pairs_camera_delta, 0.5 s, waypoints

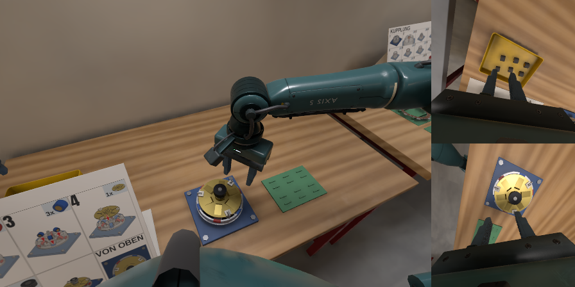R 55 74 484, -1 70 71, -85 -37 36, 50. L -548 72 494, -1 69 72, 83 -40 39, 26. Base. Head -8 45. Camera 568, 0 -70 -71

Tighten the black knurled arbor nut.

R: position x=+73 y=-10 z=-20 rotation rx=+0.0 ry=-25.8 rz=-26.5 | L: position x=+0 y=+0 z=+0 | base forward=+0 left=+0 turn_left=+0.0
